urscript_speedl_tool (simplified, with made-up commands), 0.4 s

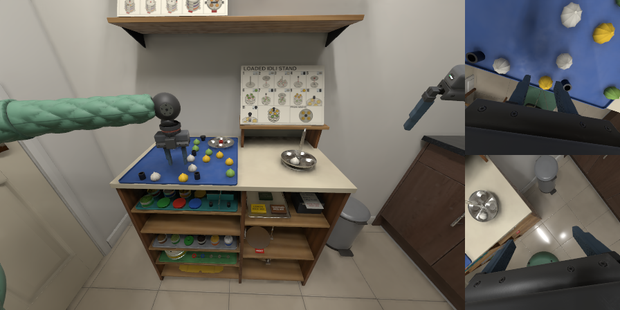R 469 117 324, 16 94 30, 88 0 -47, 110. L -213 320 515, 1 100 1, 99 -1 11, 46. Base. Camera 398, 0 49 87, 100 0 0

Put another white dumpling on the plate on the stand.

right: speedl(in_tool([0.000, -0.002, -0.001, 0.00, 0.00, 0.00]), a=5)
right: rq_move(0)
left: speedl(in_tool([-0.001, -0.208, 0.012, -0.01, 0.00, -0.28]), a=5)
left: rq_move(149)
set_base([0.000, 0.000, 0.000])
